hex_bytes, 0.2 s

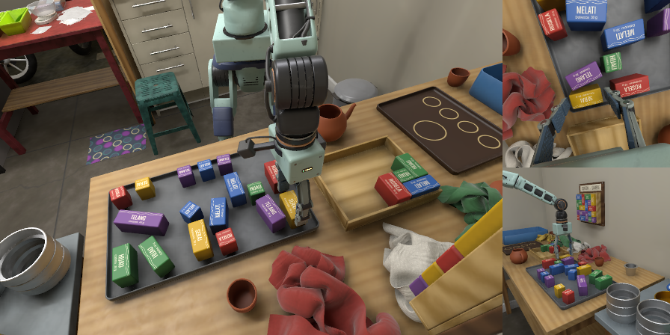R 47 490 328, 0 100 0, -32 0 95, 80. Camera 1352, -6 75 65, 100 8 0

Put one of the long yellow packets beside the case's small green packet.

8008028208008008006C3
